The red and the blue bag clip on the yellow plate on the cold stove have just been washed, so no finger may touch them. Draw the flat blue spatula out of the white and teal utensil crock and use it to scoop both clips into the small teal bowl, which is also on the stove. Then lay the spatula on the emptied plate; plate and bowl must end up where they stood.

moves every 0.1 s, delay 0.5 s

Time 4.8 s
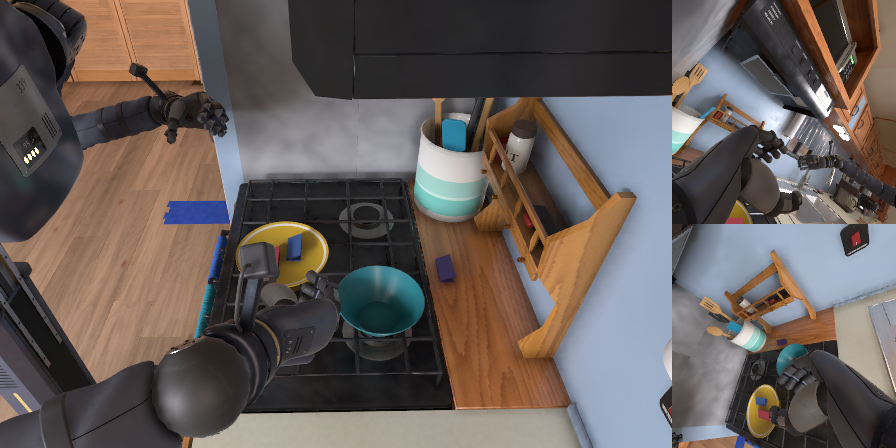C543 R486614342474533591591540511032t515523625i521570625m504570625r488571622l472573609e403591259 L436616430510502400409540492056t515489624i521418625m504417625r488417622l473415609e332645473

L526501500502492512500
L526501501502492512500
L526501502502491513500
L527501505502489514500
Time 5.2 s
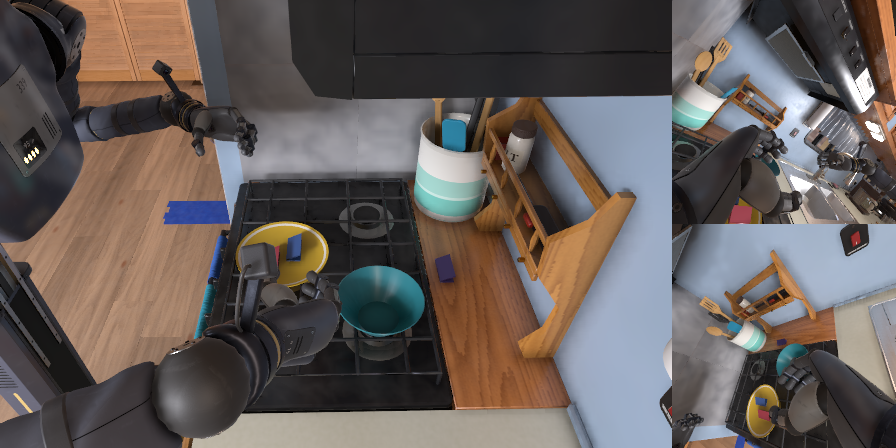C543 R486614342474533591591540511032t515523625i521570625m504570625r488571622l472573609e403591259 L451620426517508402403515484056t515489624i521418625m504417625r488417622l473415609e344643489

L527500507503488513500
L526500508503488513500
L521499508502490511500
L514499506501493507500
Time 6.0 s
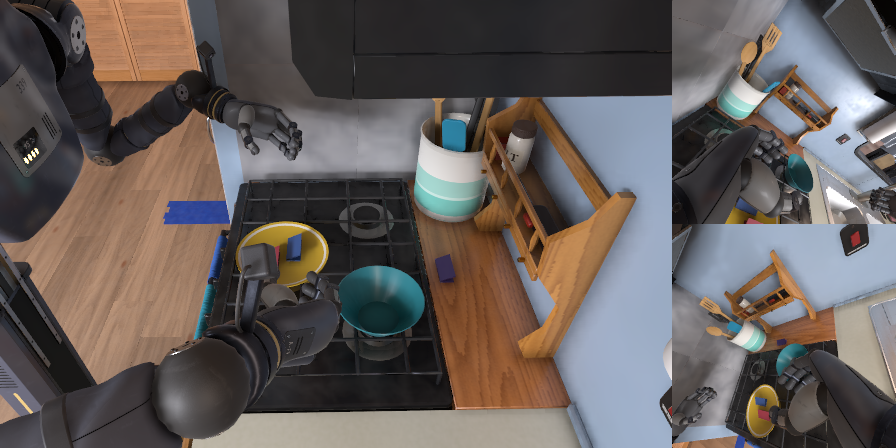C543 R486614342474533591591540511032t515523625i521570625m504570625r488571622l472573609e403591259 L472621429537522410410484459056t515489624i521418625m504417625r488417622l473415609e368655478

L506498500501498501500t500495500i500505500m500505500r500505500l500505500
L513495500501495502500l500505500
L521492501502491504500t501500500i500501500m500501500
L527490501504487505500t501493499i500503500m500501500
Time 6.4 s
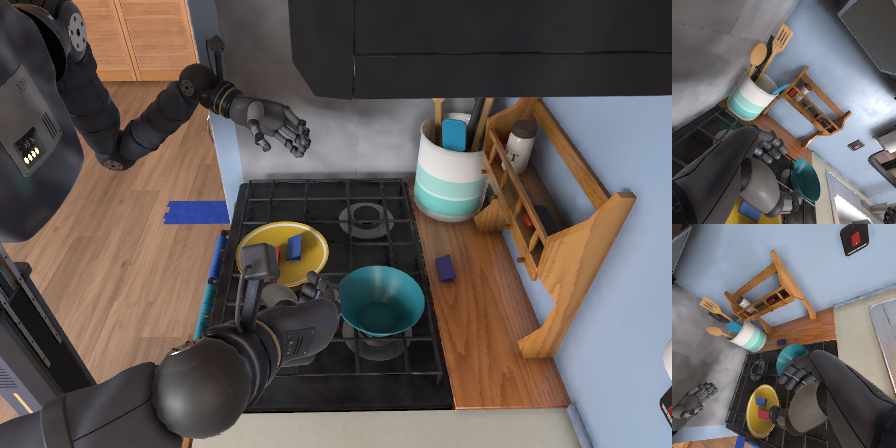C543 R486614342474533591591540511032t515523625i521570625m504570625r488571622l472573609e403591259 L474621430540524412412481455056t515489624i521418625m504417625r488417622l473415609e372656477

L528490502505485505500t500499500i500501500m500501500
L525492503505484504500t500494500i500504500m500502500e539497487
L521493505506483502500t500502500i500499500e532494496
L519494506507483501500t500502500i500499500e526494494
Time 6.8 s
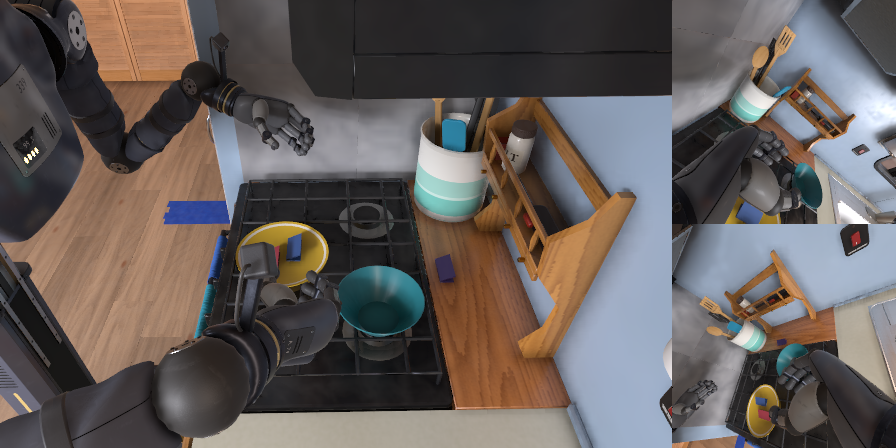C543 R485613342474533591591540511032t515523625i521570625m504570625r488571622l472573609e403591259 L481619431547528417418479447049t515485624i521422625m504421625r488422622l473420609e380657474

L518496507506483499500e520495494
L517498506506483497500e516495499
L519501505506483495500e514495502
L523503504505484493500e513495501
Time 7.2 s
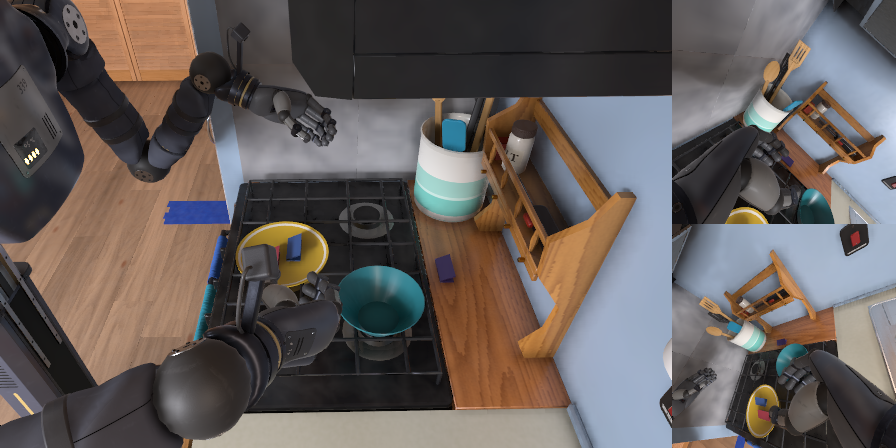C543 R486614342474533591591540511032t515523625i521570625m504570625r488571622l472573609e403591259 L491616432562536430432480429042t515481624i521424625m504422625r488422622l473420609e396656468

L528508503505485492500e513496498
L533512503505485491500e514494499
L537513504504486489500e514494495
L539515506504487488500e516493496
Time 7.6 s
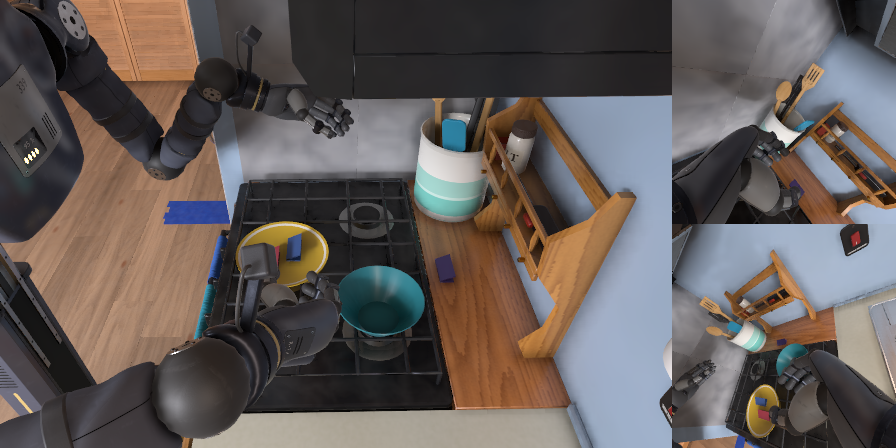C543 R486614342474533591591540511032t515523625i521570625m504570625r488571622l472573609e403591259 L500615436578539452452489413046t515483624i521423625m504423625r488422622l473420609e404654467

L537515509505487489500e520490499
L535512513506488489500e520490497
L531508513507489489500e518491493
L526505512507491490500
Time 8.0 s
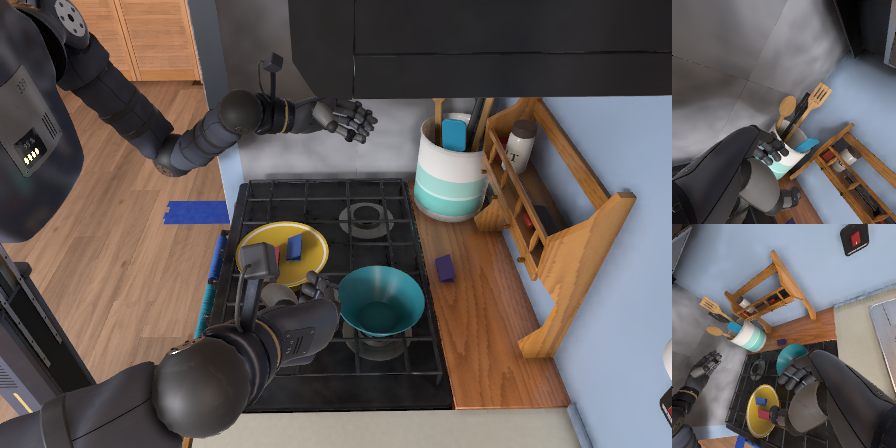C543 R486613342474533591591540511032t515523625i521570625m504570625r488571622l472573609e403591259 L515619438592530473472501404046t515483624i521423625m504423625r488422622l473420609e410651466

L519501509506494492500
L512500506504496495500
hold
L501500501
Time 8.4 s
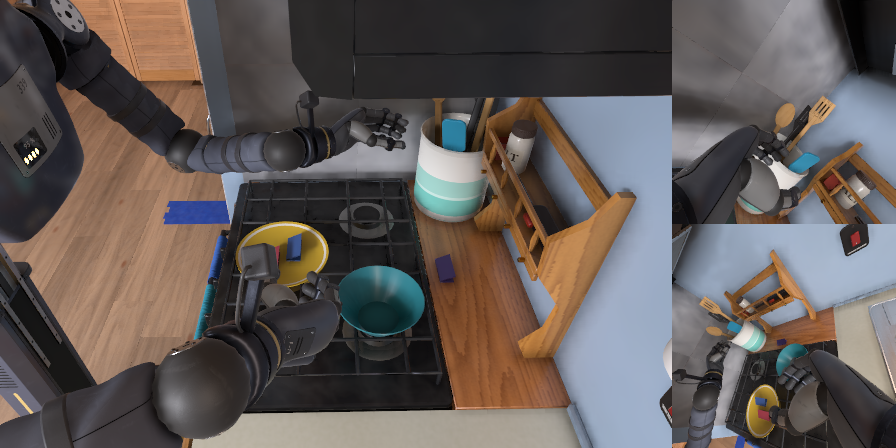C543 R486614342474533591591540511032t515523625i521570625m504570625r488571622l472573609e403591259 L530624443599515492490513401046t515483624i521423625m504423625r488422622l472420609e418647464

L499500500500500500500
hold
L500500501
L503501501
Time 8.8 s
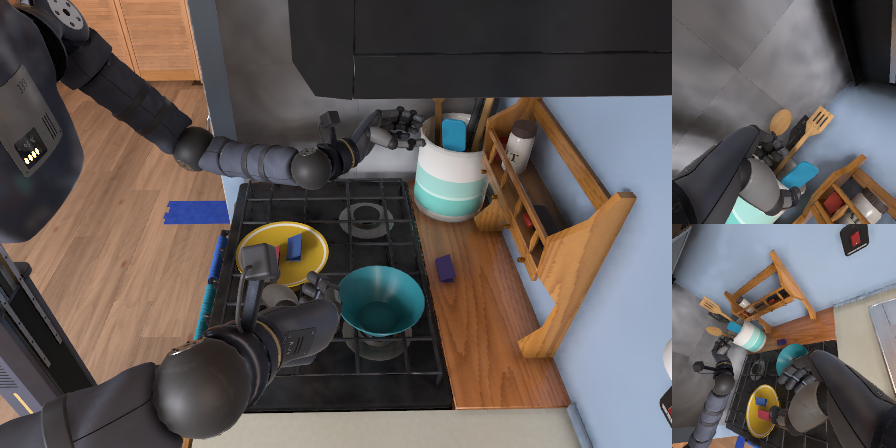C543 R486614342474533591591540511032t515523625i521570625m504570625r488571622l472573609e403591259 L536624446600507500498519402046t515483624i521423625m504423625r488422622l473420609e422645462

L507501502
L513500503
L517501504
L519501503
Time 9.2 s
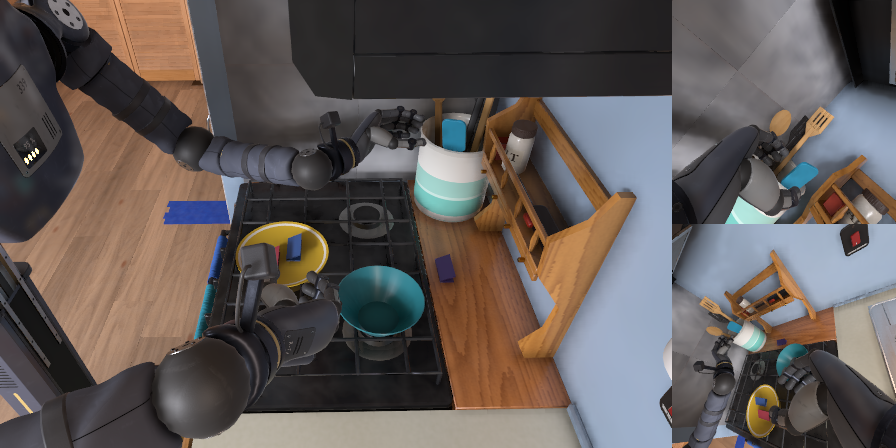C543 R486614342474533591591540511032t515523625i521570625m504570625r488571622l472573609e403591259 L536624446600507499498519402046t515483624i521423625m504423625r488422622l473420609e422645462

L519501502
L518500502
L516501501
L514501500
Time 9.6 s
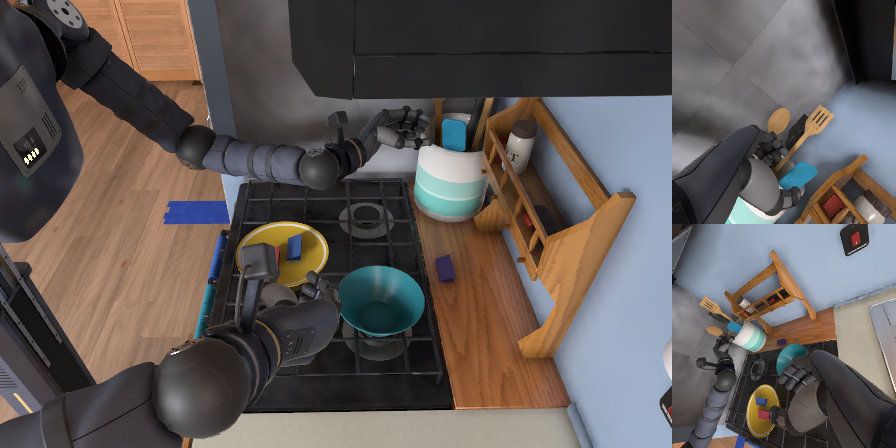C543 R486614342474533591591540511032t515523625i521570625m504570625r488571622l472573609e403591259 L541625447600507500498520402046t515483624i521423625m504423625r488422622l473420609e425643461

L512500500
L509501501
L506500500
L503500500
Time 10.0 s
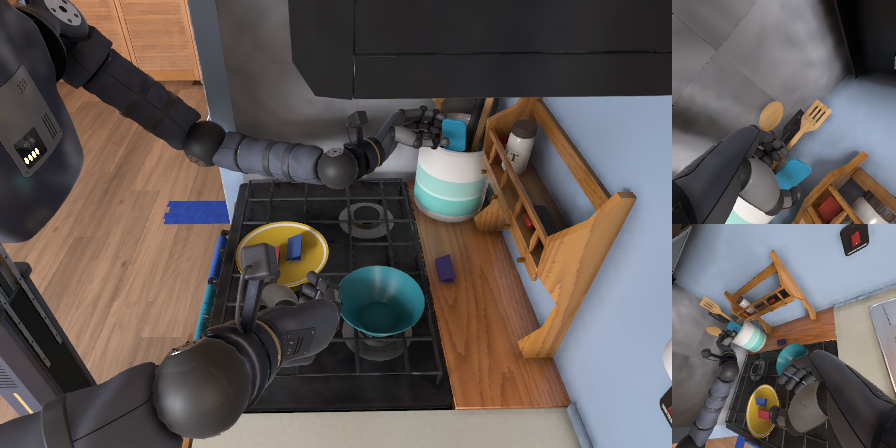C543 R486614342474533591591540511032t515523625i521570625m504570625r488571622l472573609e403591259 L549625448600507500498520402046t515483624i521423625m504423625r488422622l473420609e431639458

hold
hold
Lt500496500i500504500m500503500r500504500l500505500
Lt500495500i500505500m500504500r500505500
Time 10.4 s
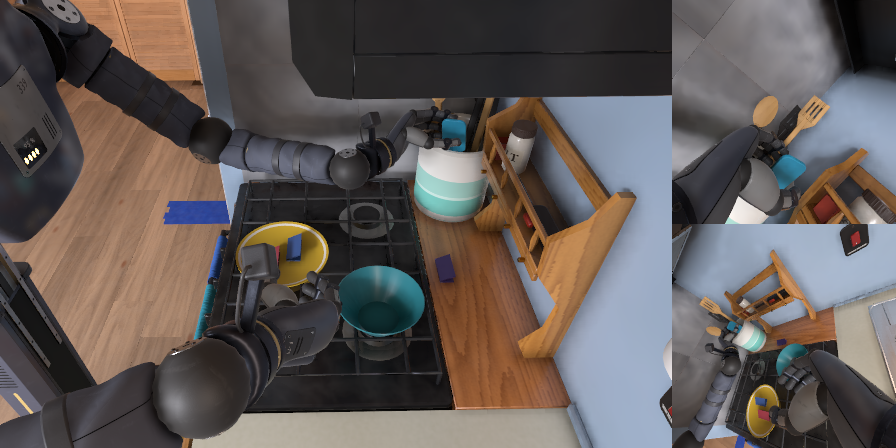C543 R486614342474533591591540511032t515523625i521570625m504570625r488571622l472573609e403591259 L553625448600507500498519402046t515483624i521423625m504423625r488422622l472420609e434636456

Li500505500m500504500r500505500l500505500
Lt500496500i500505500m500504500r500505500l500505500
Lt500497500i500505500m500504500r500505500l500505500
Lt500497500i500505500m500504500r500505500l500505500
Lt500496500i500505500m500504500r500505500l500505500
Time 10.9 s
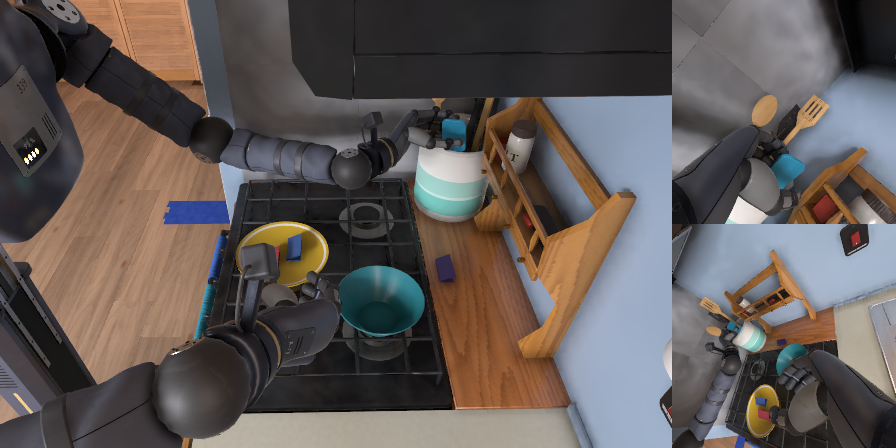C543 R486614342474533591591540511032t515523625i521570625m504570625r488571622l472573609e403591259 L554625448600507499498519402042t515482624i521425625m504424625r488424622l472423609e434636456

Lt500496500i500505500m500504500r500505500l500505500
Lt500496500i500505500m500504500r500505500l500505500
Lt500496500i500505500m500504500r500505500l500505500
Lt500496500i500505500m500504500r500505500l500505500
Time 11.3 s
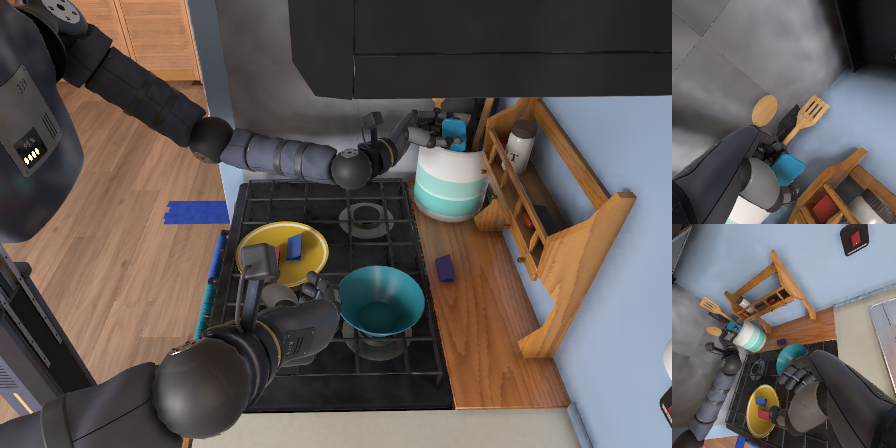C543 R486614342474533591591540511032t515523625i521570625m504570625r488571622l472573609e403591259 L554625448600507499498519402032t515477624i521431625m504429625r488431622l472429609e434636456

Lt500496500i500505500m500504500r500505500l500505500
Lt499496500i500505500m500504500r500505500l500505500
Lt499496500i500505500m500504500r500506500l500505500
Lt500495500i500506500m500504500r500506500l500505500
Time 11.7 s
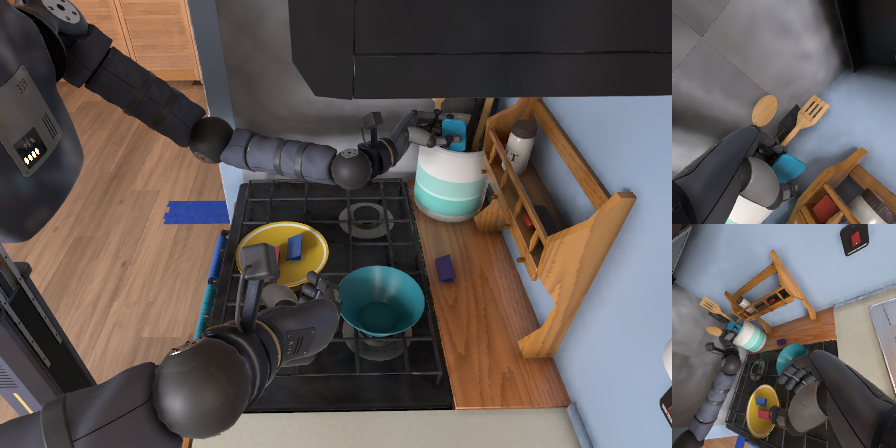C543 R486614342474533591591540511032t515523625i521570625m504570625r488571622l472573609e403591259 L554625448600507500498519402022t515473624i521437625m504434625r488437622l472435609e434636456

Lt500499500i500505500m500504500r500501499l500505500
Lm500504501
Lm500504500
Lm500505500
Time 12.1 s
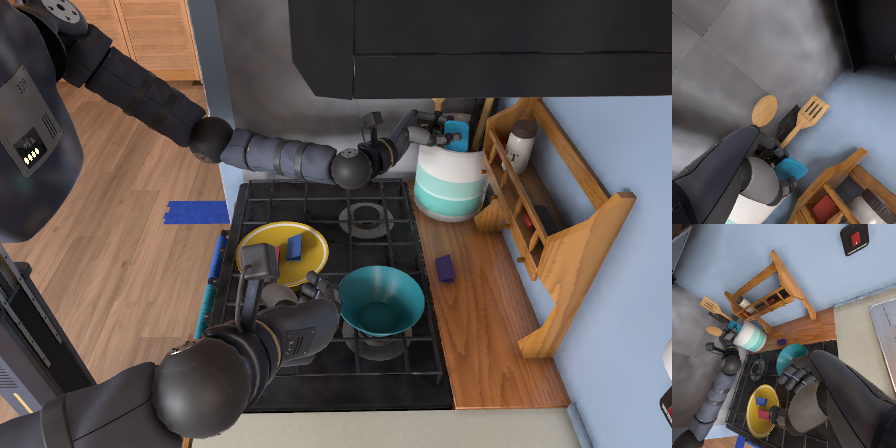C543 R486614342474533591591540511032t515523625i521570625m504570625r488571622l472573609e403591259 L554625448600507500498520402011t515468624i521444626m504440625r487443622l472442609e434636456

Lt501491498i500505498m500502499
Lt502477492i499512495m500504497r500503499l500501500
Lt504465484i498518491m500507495r501504498l500502499
Lt505464482i498520490m501509495r501505498
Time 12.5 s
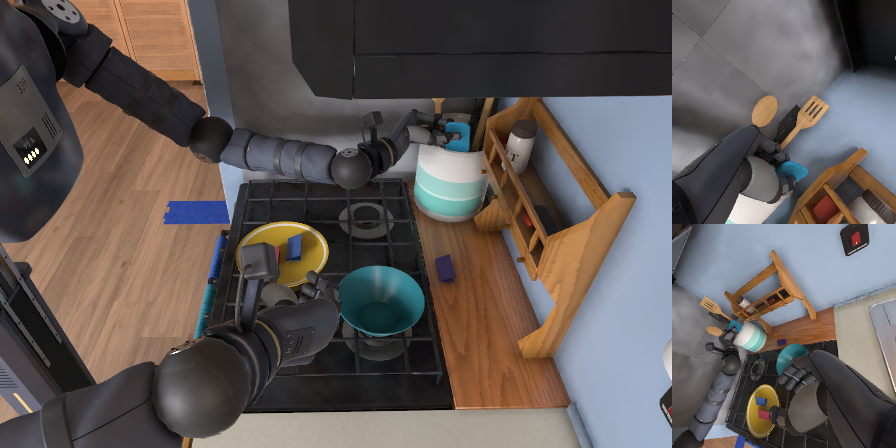C543 R486614342474533591591540511032t515523625i521570625m504570625r488571622l472573609e403591259 L554625448600507500498520402006t515468625i521448626m504444626r487443622l473446609e434636456

Lt505465482i497522489m501510495r501505498l499502499
Ll499501500
hold
hold
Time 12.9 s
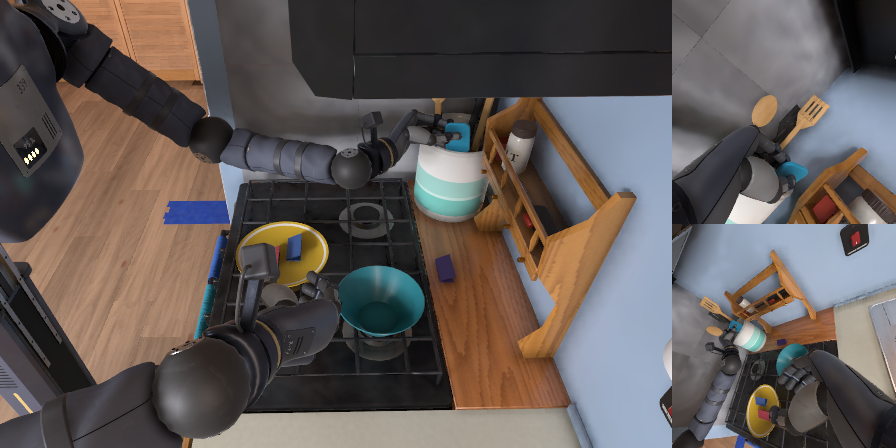C543 R486614342474533591591540511032t515523625i521570625m504570625r488571622l472573609e403591259 L554625448600507500498520402002t515465624i521450625m504446625r487444621l473447609e434636456

L498496499499498500500
L497490497499495499500
L495480495498493498500
L493473494497490498500
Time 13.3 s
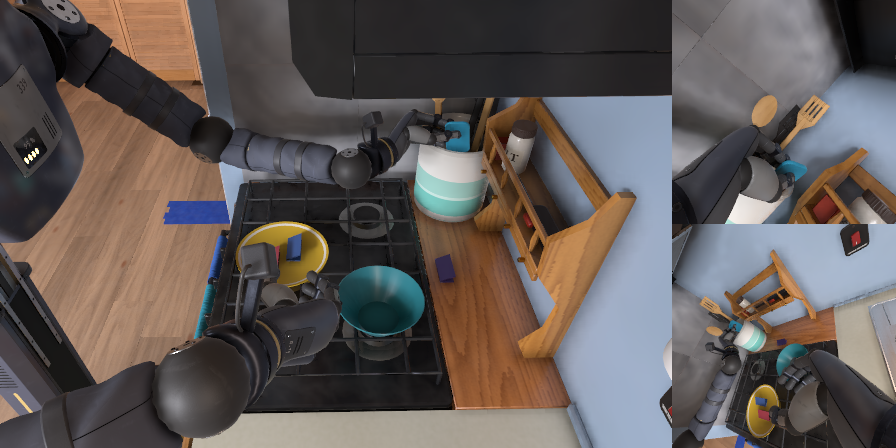C543 R486614342474533591591540511032t515523625i521570625m504570625r488571622l472573609e403591259 L554625448600507500498520402000t515463624i522449626m504447625r488444621l474448609e434636456

L491469493497489498500t504469485i497522489m500508496l500501500
L491468493497489497500t503474489i497519492m500507497r500502499e512486484
L489468492498490496500t503470486i497520490m500508496r500503499l501501500e511486490
L487467491499492495500t504467484i497522489l501501500e510487497
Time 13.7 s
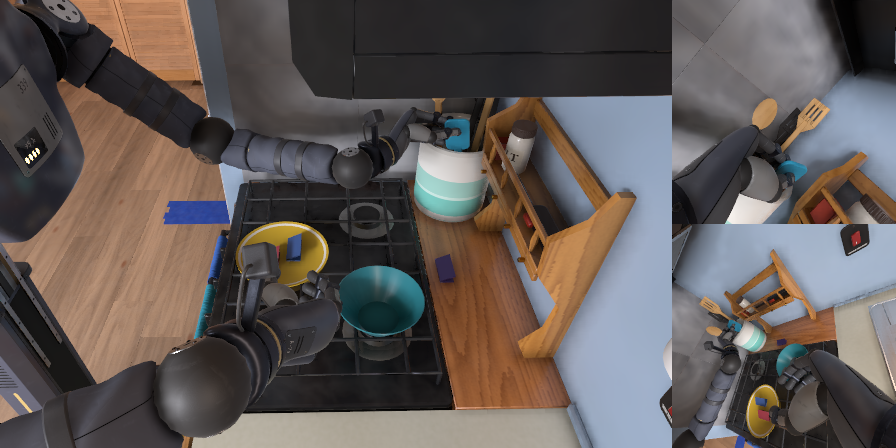C543 R486614342474533591591540511032t515523625i521570625m504570625r488571622l472573609e403591259 L553621448600506505504518402000t515463624i522449626m504447625r488445621l473449609e435635453

L483468490501496493500t504464482i496522489e505494501
L480470489502498492500t503471487i497518491m501506497e500500502
L477472488503499491500t503475489i498517492m501505497
L475473486504500490500
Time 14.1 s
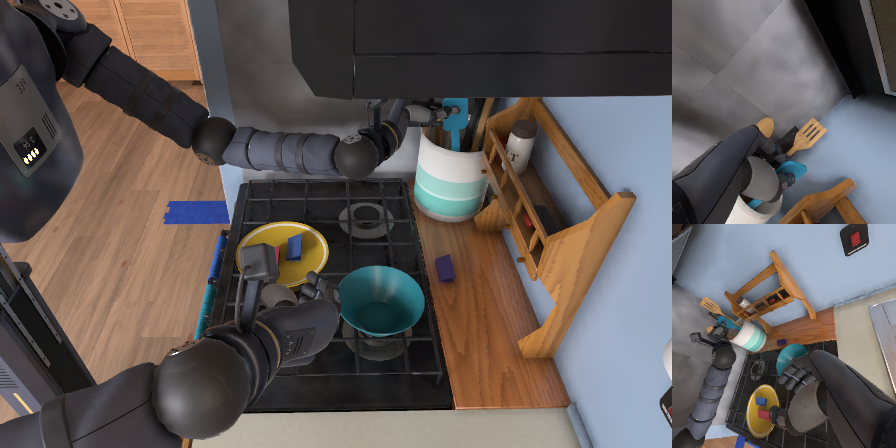C543 R486613342474533591591540511032t515523625i521570625m504570625r488571622l472573609e403591259 L548608445598502521520514403000t515464624i522450626m504448624r488446621l473449609e440630447

L473476485504500490500t503474489r500502500
L471478485503500491500t503473488i499518491m501506497
L470479485503500491500t504469486i499520490m501507497r501503499
L468481484503500491500t503474489i499517492m501505497
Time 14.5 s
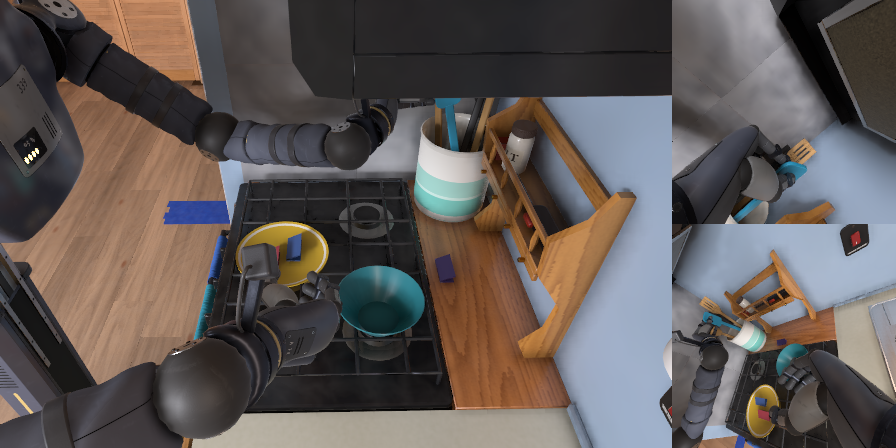C543 R486614342474533591591540511032t515523625i521570625m504570625r488571622l472573609e403591259 L540594440596491525526513404001t515464624i521450626m504448625r488446621l473450609e440629447

L465485484502500493500t503471487i499520491m501506497e494507502
L464488483501501496500t504468484i498522489m500507496
L467494484499504499500t504465482i497524488m500508496r500503499l500501500
L471499484497507501500
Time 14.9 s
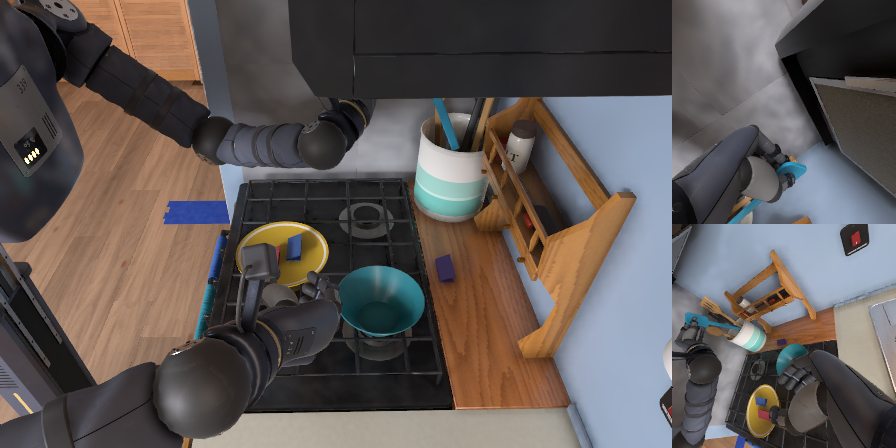C543 R486614342474533591591540511032t515523625i521570625m504570625r488571622l472573609e403591259 L528584434594477524528515405000t515464624i520449626m504448624r487446621l473450609e438632448

L479502483495511504500t503468485i498522489m501507497r500502499
L486504483494514505500t502475490i498518492m501504498
L489505484493516506500r500501500
L490506484493516506500t503473488i498519491m500505497e490508500
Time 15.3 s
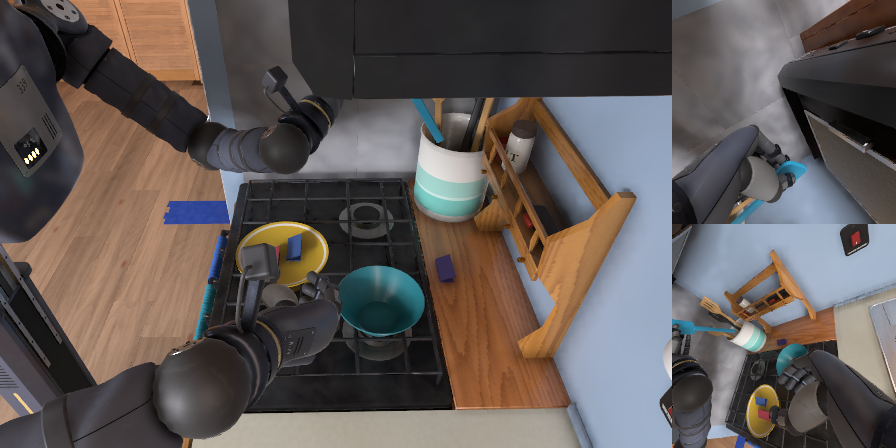C543 R486614342474533591591540511032t515523625i521570625m504570625r488571622l472573609e403591259 L513578426593471521526514404000t515464624i521449626m504448624r488447621l473450609e435636448

L491505484493516506500t502474489i498518492m500504498e492507500
L491506485493516506500r500502499e491507499
L491506485493516506500e490508498
L491506484492516506500e491507498
